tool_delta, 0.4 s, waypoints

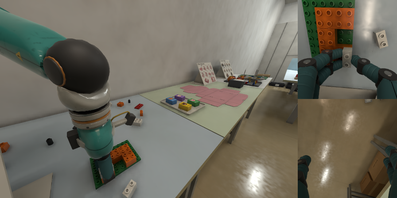R 501 46 -28, 0 100 -1, -87 0 49, 126, tips 0 -75 146, 12 74 147, -12 74 147. L -106 247 160, -5 100 6, 58 8 -81, 11, tips 0 14 145, 12 -14 146, -12 -14 146. Base. Head 22 22. Camera 293, 0 38 92, 100 0 0

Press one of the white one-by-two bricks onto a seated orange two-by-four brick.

R500500500i500500500m500500500 L500500501500500500510t500506500i500495500m500495500 B500500500
